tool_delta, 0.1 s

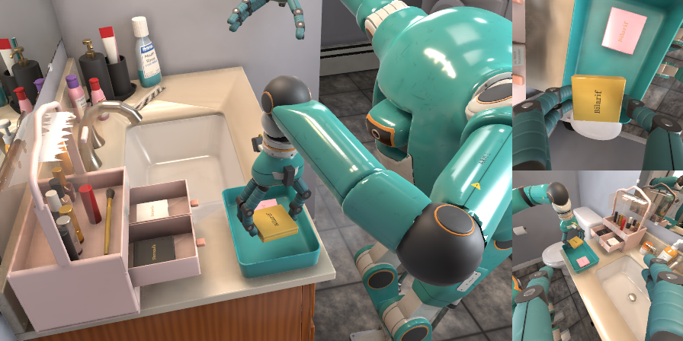R 6 329 964, -33 49 -81, -94 -9 33, 126, tips 0 -75 146, 12 74 147, -12 74 147. L 3 554 614, -12 99 -3, 90 12 42, 65, tips 0 41 146, 12 -41 147, -12 -41 147. Camera 642, -3 59 81, 100 5 0

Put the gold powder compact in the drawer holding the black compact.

R500500500 L501488477512501477485t500490499i500508500m500508500
